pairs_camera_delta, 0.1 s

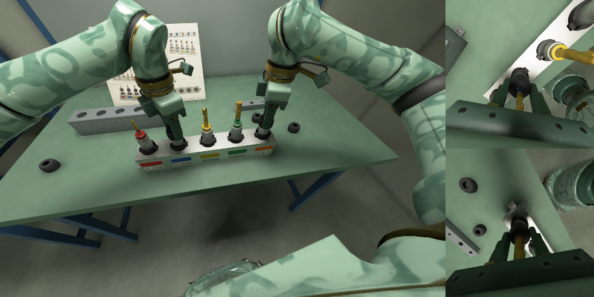R 128 -85 428, 0 63 78, -20 76 -61, 40. L -133 -48 403, 0 62 78, 65 60 -47, 40. Base. Camera 419, 0 -63 -78

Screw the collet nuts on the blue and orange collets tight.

R: position x=+0 y=+1 z=+0 rotation rx=+0.0 ry=+16.6 rz=+20.7 grip=-10 | L: position x=+0 y=+0 z=+0 rotation rx=-0.5 ry=+16.6 rz=+20.7 grip=-10 | base forward=+0 left=+0 turn_left=+0.0
